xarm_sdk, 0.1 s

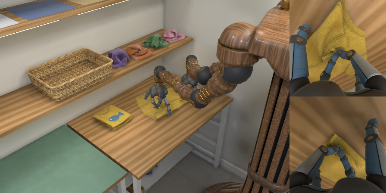R 686 -316 28, 0 0 -100, 1 100 0, 0, tips 0 -9 179, 123 0 175, 0 10 179, -126 0 173. L 758 -38 35, 9 1 -100, 1 100 1, 0, tips 0 7 179, 115 0 177, -1 -10 178, -116 0 177. Base. Camera -354 1167 1196, 60 -58 -55, -71 -70 -3
right.set_servo_cartesian([686.4, -316.3, 27.9, 179.8, 0.1, 179.2])
right.set_gripper_position(0)
right.move_thumb(0.0, -9.0, 179.1)
right.move_index(122.9, 0.0, 174.8)
right.move_middle(-0.2, 10.3, 179.5)
right.move_ring(-126.1, 0.0, 173.0)
left.set_servo_cartesian([758.1, -37.7, 35.0, 179.6, 4.9, 179.1])
left.set_gripper_position(0)
left.move_thumb(0.0, 7.2, 179.1)
left.move_index(115.3, 0.0, 177.1)
left.move_middle(-1.4, -9.8, 178.1)
left.move_ring(-115.5, 0.0, 177.2)
base.move(0.0, 0.0, 0.0)

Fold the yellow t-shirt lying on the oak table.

right.set_servo_cartesian([680.1, -317.0, 31.4, 179.9, 0.1, 179.2])
right.move_thumb(0.0, 23.6, 154.5)
right.move_index(128.8, 0.0, 170.4)
right.move_middle(-0.2, -35.3, 140.8)
right.move_ring(-128.8, 0.0, 171.1)
left.set_servo_cartesian([749.3, -36.2, 39.6, 179.8, 4.0, 179.1])
left.move_thumb(0.0, -24.0, 155.2)
left.move_index(115.8, 0.0, 177.3)
left.move_middle(0.4, 32.7, 142.0)
left.move_ring(-115.5, 0.0, 176.5)
base.move(0.0, 0.1, 0.0)
